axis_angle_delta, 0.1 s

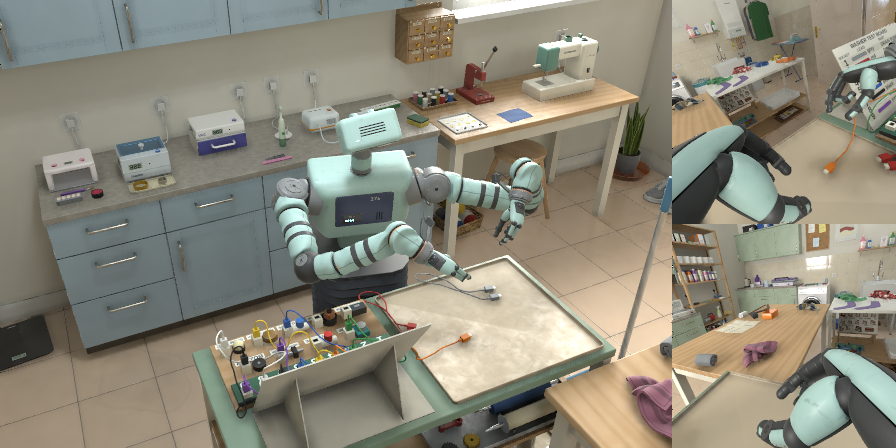R 534 196 216, -22 74 -64, 96 29 0, 16, tips 13 20 104, 13 59 105, 5 36 62. L 430 333 243, 0 -51 -86, -100 0 0, 16, tips 13 -19 105, 12 -59 105, 5 -36 62. Base. Camera 1894 -344 1320, -83 12 -55, 16 99 -2

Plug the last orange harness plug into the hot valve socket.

right position: 0.1 0.3 -0.1; rotation: -0.88 0.43 0.21 0.1; gripper: 1.6; thumb: 0.0 -0.1 0.0; index: 0.0 0.0 0.0; middle: 0.0 0.0 0.0
left position: 0.1 0.3 -0.1; rotation: 0.11 0.99 0.04 0.1; gripper: 1.6; thumb: 0.0 0.0 0.0; index: 0.0 0.0 0.0; middle: 0.0 0.0 0.0
base: -0.5 -1.1 0.0
